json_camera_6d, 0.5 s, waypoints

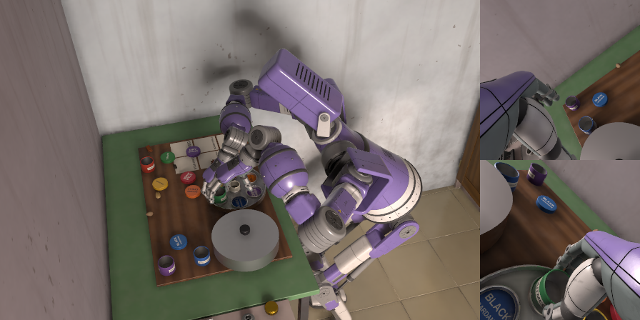R -79 119 1893, 9 73 68, -86 40 -32, 45, tips 15 14 124, 24 74 125, 7 75 126, -10 43 56. L -28 92 1553, 5 74 67, 98 -15 10, 96, tips 15 12 123, 21 -106 124, 4 -106 125, -13 -107 122. Base. Camera 1396, -5 -75 -67
{"right": {"position": [-0.079, 0.119, 1.893], "rotation": [0.506, 0.554, -0.661, -0.858, 0.401, -0.321], "gripper": 0.045, "thumb": [0.015, 0.014, 0.124], "index": [0.024, 0.074, 0.125], "middle": [0.007, 0.075, 0.126], "ring": [-0.010, 0.043, 0.056]}, "left": {"position": [-0.028, 0.092, 1.553], "rotation": [-0.180, -0.649, 0.739, 0.983, -0.155, 0.103], "gripper": 0.096, "thumb": [0.015, 0.012, 0.123], "index": [0.021, -0.106, 0.124], "middle": [0.004, -0.106, 0.125], "ring": [-0.013, -0.107, 0.122]}, "base": [0.000, 0.000, 0.000]}

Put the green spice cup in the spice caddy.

{"right": {"position": [-0.077, 0.120, 1.895], "rotation": [0.508, 0.553, -0.661, -0.860, 0.369, -0.353], "gripper": 0.046, "thumb": [0.015, 0.013, 0.124], "index": [0.024, 0.075, 0.125], "middle": [0.007, 0.076, 0.126], "ring": [-0.010, 0.043, 0.056]}, "left": {"position": [-0.028, 0.092, 1.553], "rotation": [-0.180, -0.649, 0.739, 0.983, -0.155, 0.103], "gripper": 0.096, "thumb": [0.015, 0.012, 0.123], "index": [0.021, -0.106, 0.124], "middle": [0.004, -0.106, 0.125], "ring": [-0.013, -0.107, 0.122]}, "base": [0.000, 0.000, 0.000]}
